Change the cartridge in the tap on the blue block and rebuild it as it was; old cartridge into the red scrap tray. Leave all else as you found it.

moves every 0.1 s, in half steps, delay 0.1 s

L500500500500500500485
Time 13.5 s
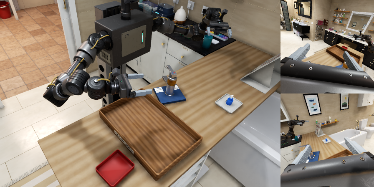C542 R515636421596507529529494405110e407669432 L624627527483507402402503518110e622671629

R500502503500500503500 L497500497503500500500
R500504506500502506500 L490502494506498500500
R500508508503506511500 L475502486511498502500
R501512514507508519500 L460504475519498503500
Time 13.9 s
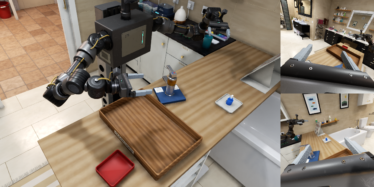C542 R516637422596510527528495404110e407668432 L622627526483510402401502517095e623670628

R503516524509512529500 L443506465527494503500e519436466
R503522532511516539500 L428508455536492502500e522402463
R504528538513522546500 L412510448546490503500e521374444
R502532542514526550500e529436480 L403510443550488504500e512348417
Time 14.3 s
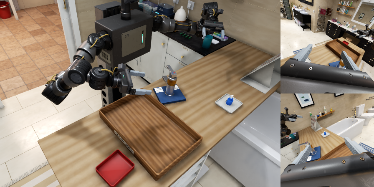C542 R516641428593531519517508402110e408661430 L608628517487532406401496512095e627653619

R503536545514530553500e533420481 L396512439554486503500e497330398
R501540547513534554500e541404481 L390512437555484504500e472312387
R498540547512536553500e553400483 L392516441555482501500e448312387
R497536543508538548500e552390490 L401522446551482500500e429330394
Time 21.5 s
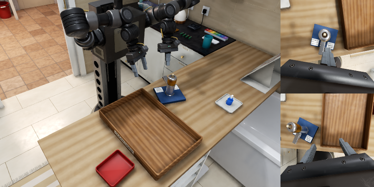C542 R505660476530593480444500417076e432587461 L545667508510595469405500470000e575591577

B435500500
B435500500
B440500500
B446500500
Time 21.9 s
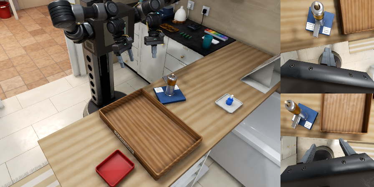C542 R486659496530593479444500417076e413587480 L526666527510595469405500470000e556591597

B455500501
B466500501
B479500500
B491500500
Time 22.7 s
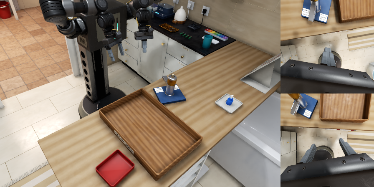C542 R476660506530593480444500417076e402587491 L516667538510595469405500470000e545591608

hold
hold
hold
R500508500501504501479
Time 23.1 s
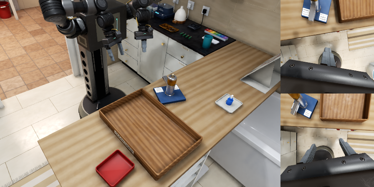C542 R475660507530593480444500417076e402587491 L515667538510595469405500470000e545591608

R496516504504508504500e507494507
R492532509507516507500e513490509
R488546511510524509500e523498504
R479566511515536513500e535514494
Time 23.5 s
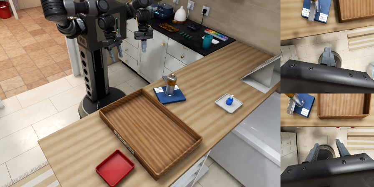C542 R474664508526595481438501422055e403586492 L515667538510595469405500470000e545591608

R472578510518546516500e542526486
R465588512519556517500
R462590512518562519500
R460592512515564519500
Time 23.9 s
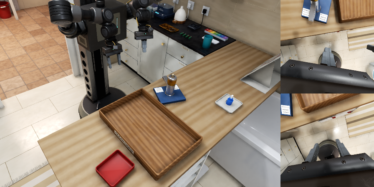C542 R469679510510599486416501446055e411591490 L515667538510595469405500470000e545591608

R460590512514564518500
R461590514512566516500
R462590512512566516500e527558479
R465590515511566518500e526562477
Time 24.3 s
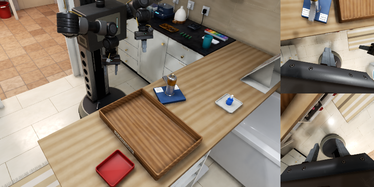C542 R460699513492600496401492492055e420605484 L515667538510595469405500470000e545591608

R466590518509566516500
R466592523508566518500
R466594526508566518500
R468594530505564518500
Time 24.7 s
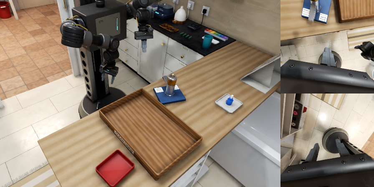C542 R454717517481598508408479534055e424620480 L515667538510595469405500470000e545591608

R468598533505566518500
R468600539505566521500
R467600543505566521500
R465600549505564521500
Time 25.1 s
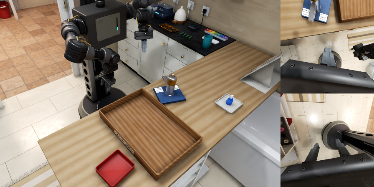C542 R448737524474594522436466569055e425639477 L515667538510595469405500470000e545591608

R463602553504564522500
R462602557504564522500
R461600565503564524500
R459598568501564525500
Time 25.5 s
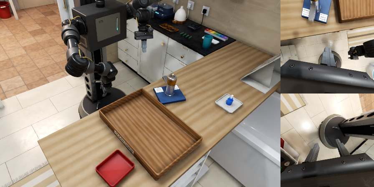C542 R440757535472589536477457587055e422660476 L515667538510595469405500470000e545591608

R457596572503562527500
R455594578503562527500e469600520
R455590581502562528500e465596525
R454586585503562530500e461594529
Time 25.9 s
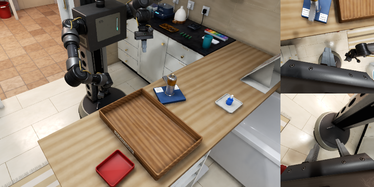C542 R432775550474583549522456587055e416680480 L515667538510595469405500470000e545591608

R453584589502562531500
R453580592502562531500
R456576595502562531500
R459570597502562531500
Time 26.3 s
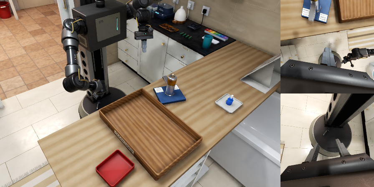C542 R422791567479577560564465568055e407699488 L515667538510595469405500470000e545591608

R462564600502560531500
R466558601502560531500
R470554599503560530500
R476546593503558530500
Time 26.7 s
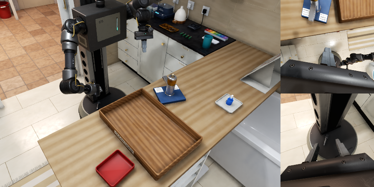C542 R416802584487573567589479540055e398711497 L515667538510595469405500470000e545591608

R479538581503552527500e427556567
R486530567501544523500e427546564
R489524552501534517500e435534558
R493516534501524511500e454522542
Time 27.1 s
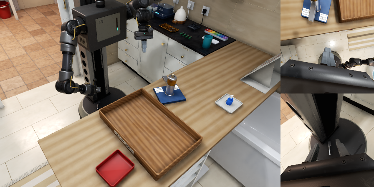C542 R412810601498571571600497505055e382723512 L515666538510595469405500470000e545591608

R497508521499516507500e469512529
R498504509e482506514
hold
hold
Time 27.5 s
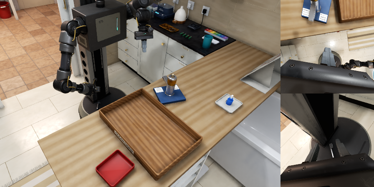C542 R411811603501571570600500498055e378725516 L515667538510595469405500470000e545591608

hold
R501500501 L500500500
R501506501e500508500 L500506500e500508500
R500518500e500520500 L500520500e500520500
R500534500e500534500 L500534500e500534500
R500546500e501544501 L500546500e501544499
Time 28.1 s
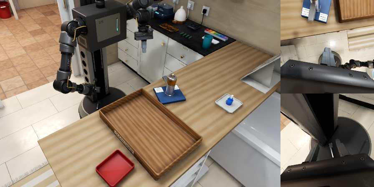C542 R411813604501571570600500498055e378728516 L515669538510595469405500470000e545594608

R500558500e503550505 L500558500e503552497
R500554500e502550504 L500554500e503550497
R500548500e501546501 L500548500e500548500
R500544500e500546500 L500544500e500546500
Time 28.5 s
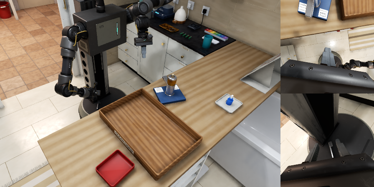C542 R412824603501571570600500499055e379738516 L515679538510595469405500470000e545604607

R500544500e500546500 L500544500e500544500
R500544500e500546500 L500544500e500544500
R500544500e500546500 L500542500e499544501
R500546500e500546500 L500546500e500546500
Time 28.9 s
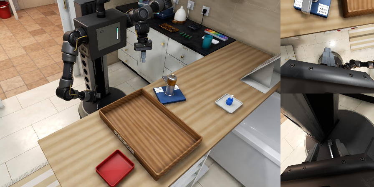C542 R412832604501571570600500499055e379747516 L515688538510595469405500470000e545613607

R500546500e500546500 L500546500e500546500
R500546500e500546500 L500544500e500546500
R500544500e499546499 L500544500e499546501
R500538500e498544496 L500538500e497542503
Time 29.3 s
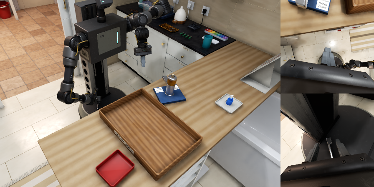C542 R412842604501571570600500499055e378756516 L515697538510595469405500470000e545622607

R500526500e497534495 L500526500e496532504
R500512500 L500512500
hold
hold
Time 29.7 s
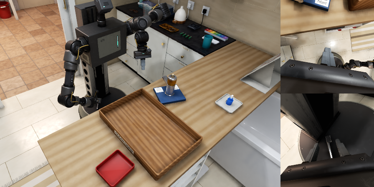C542 R412846604501571570600500498055e378760516 L515701538510595469405500470000e545626608

hold
hold
R500502500501500501489
R500506506503500500500
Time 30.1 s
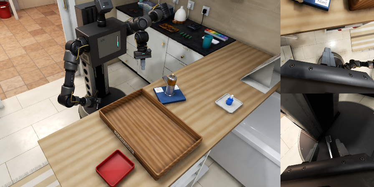C542 R412846604501571570600500498055e378760516 L515702538510595469405500470000e545626608

R501510514506498500500e501512517
R501520525510496501500e505522534 L500500500
R502530534513494501500e510528546
R502536537516494501500e516530554
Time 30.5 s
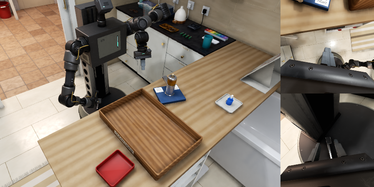C542 R412848606500568573600500500044e378762519 L515702538510595469405500470000e545626608

R502540537516494501500e520530558
R500540533513494501500e525528557
R503540527510494501500e531524549
R499540516506496500500e531518538
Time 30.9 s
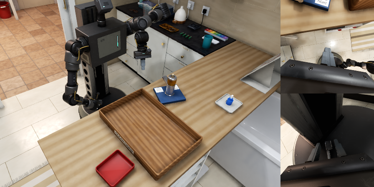C542 R412856614496560580600501504044e384769532 L515702538510595469405500470000e545626608

R500538506
R499530501
R501520501
R500512500
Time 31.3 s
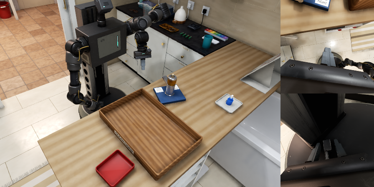C542 R412863615495558581600500505044e388771536 L515702538510595469405500470000e545626608

hold
hold
R500500500500500500460
R500500500500500500460
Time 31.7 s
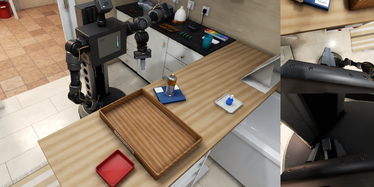C542 R412864615495558581600500505044e388771537 L515702538510595469405500470000e545626608

R500500500500500500460
R500500500500500500473
hold
hold
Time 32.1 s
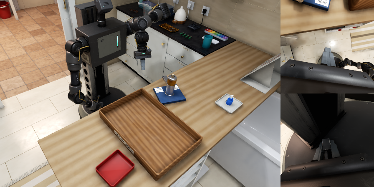C542 R412864615495558581600500505022e388771537 L515702538510595469405500470000e545626608

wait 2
R500496500 L500496500
R500486500e499486499 L500488500e500486500
R500472500e500472500 L500472500e500472500
R500458500e500458500 L500458500e500458500
R500448500e496452496 L499448501e499452501
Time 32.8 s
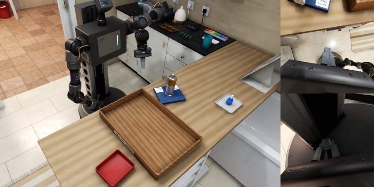C542 R412859615495558581600500505022e388767537 L515697538510595469405500470000e545621608

R500444500e493450493 L500444500e497448503
R500444500e494450495 L500444500e497450503
R500450500e499452499 L500452500e500452500
R500454500e500452500 L500456500e500454500
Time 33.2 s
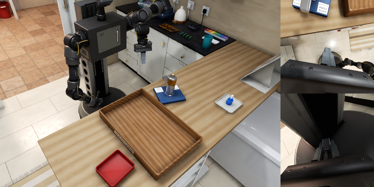C542 R412848615495558581600500505022e387757536 L515686538510595469405500470000e544611608

R500456500e501454501 L500456500e500454500
R500456500e501454501 L500456500e500456500
R500454500e500454500 L500454500e500454500
R500452500e500454500 L500454500e500454500
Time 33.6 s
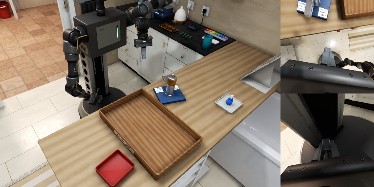C542 R412841615495558581600500505022e387750536 L515678538510595469405500470000e544604608

R500454500e500454500 L500454500e500454500
R500456500e501454501 L500456500e500456500
R500460500e504456504 L500460500e501458499
R500470500e509460508 L500470500e504464496
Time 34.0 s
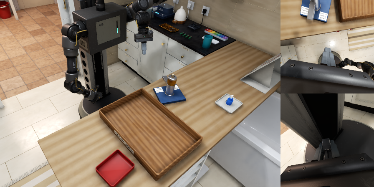C542 R412831615495558581600500505022e387739536 L515669538510595469405500470000e544593608

R500482500e507474507 L500484500
hold
hold
L500498500
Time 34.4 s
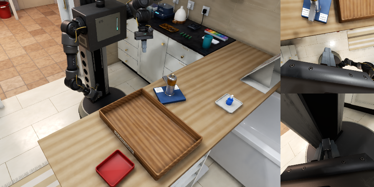C542 R412829615495558581600500505022e389736537 L515667538510595469405500470000e545591608

hold
hold
R500496492
R498492482499498499500
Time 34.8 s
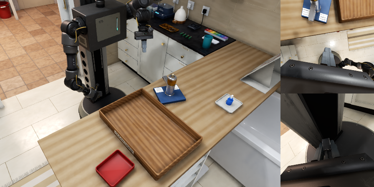C542 R412828615495558581600500505022e388736537 L515667538510595469405500470000e545591608

R498484463496496496500
R496476448494494495500
R496464424491494495500
R493456408490494494500
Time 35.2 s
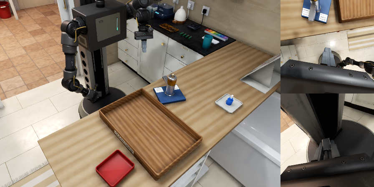C542 R411824605495562578600498509022e384732528 L515667538510595469405500470000e545591608

R494446393488494492500
R492442386487492491500e464442409
R495438383484492491500e465434410
R492434383484494491500
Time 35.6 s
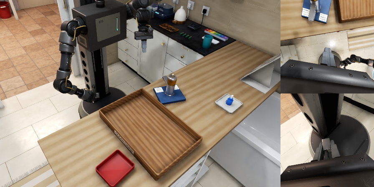C542 R410813583495570572599493514022e376721510 L515667538510595469405500470000e545591608

R493434387483494493500
R493432384481494491500
R496432384481494491500
R495432386480496490500
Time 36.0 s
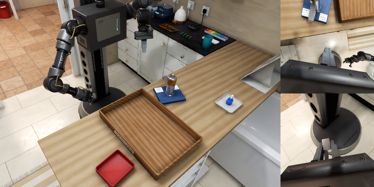C542 R409800561497578562598489519022e368707497 L515667538510595469405500470000e545591608

R496430384478496489500
R493428387477494490500
R493426387477494490500
R493424387474494490500
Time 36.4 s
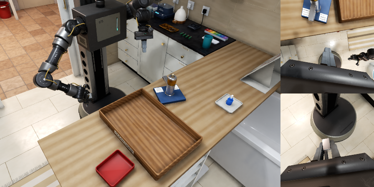C542 R408786539501587549596485524022e359691489 L515667538510595469405500470000e545591608

R495424386474496490500
R493424387473496492500
R493422387471496490500
R494422390470494489500
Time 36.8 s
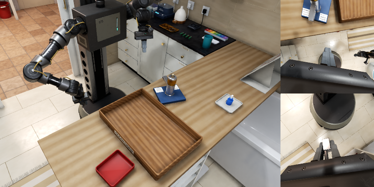C542 R407771516506594533594484530022e351675486 L515667538510595469405500470000e545591608

R494420390468494491500
R494418390468496491500
R494416390470496492500
R494416390470496492500
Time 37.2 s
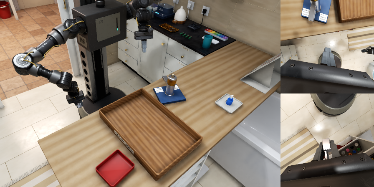C542 R406755495512598513592484536022e342662487 L515667538510595469405500470000e545591608

R494414390467496492500
R492414391467498492500
R492410391467498492500
R492410394468498491500
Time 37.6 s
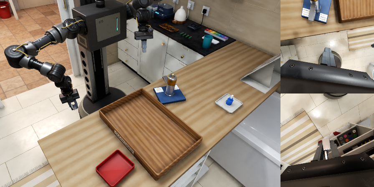C542 R405738473517598492590488541022e336652490 L515667538510595469405500470000e545591608

R494408396468498491500
R493406397467498492500
R493406400467498492500
R491404399467498492500
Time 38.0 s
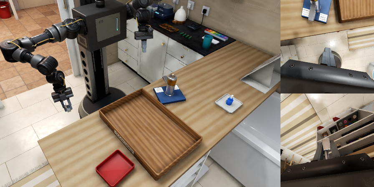C542 R403722456523594474589491545022e332647493 L515667538510595469405500470000e545591608

R493404400470498492500
R493402400470500492500
R492406407471500493500
R492412418474500493500
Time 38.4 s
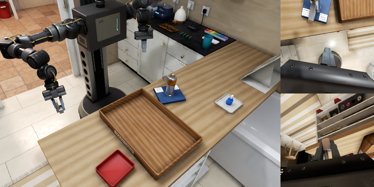C542 R402701434528584454588496547022e329644496 L515667538510595469405500470000e545591608

R495426434478498494500
R497440446483498495500
R498460463487500497500
R499474477491500498500
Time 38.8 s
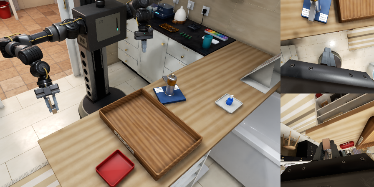C542 R401689423532577445588499548022e330643495 L515667538510595469405500470000e545591608

R499488489
hold
R500500500
hold
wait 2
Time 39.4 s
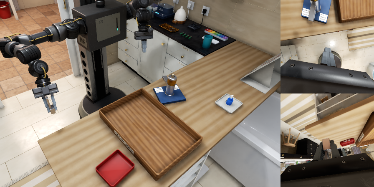C542 R401688421532576443587499548022e330643495 L515667538510595469405500470000e545591608

hold
B506500500
B518500500
B531500500
B542500500
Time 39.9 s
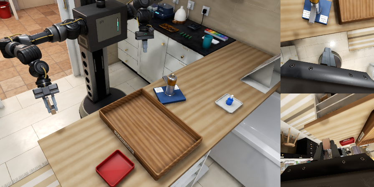C542 R405687417532576443587499548022e334643491 L519666534510594469405500470000e550591603

B552500500
B559500500
B564500500
B564500500
